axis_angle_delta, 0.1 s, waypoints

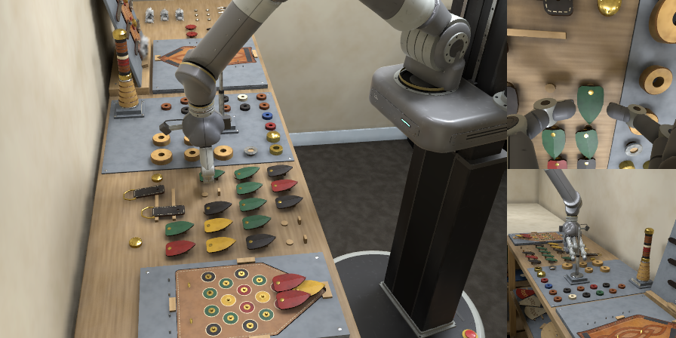R 555 -150 36, -5 -6 -100, -22 -97 7, 40, tips 0 -33 158, 30 125 157, 0 30 160, -30 124 157. Base. Camera 864 953 861, -30 -75 -59, -93 36 2

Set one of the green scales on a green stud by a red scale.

position: 0.0 -0.1 -1.9; rotation: -0.14 0.99 0.03 0.5; gripper: 4.1; thumb: 0.0 0.0 0.0; index: 0.0 0.0 0.0; middle: 0.0 0.0 0.1; ring: 0.0 -0.1 0.1
base: 0.0 0.0 -0.1
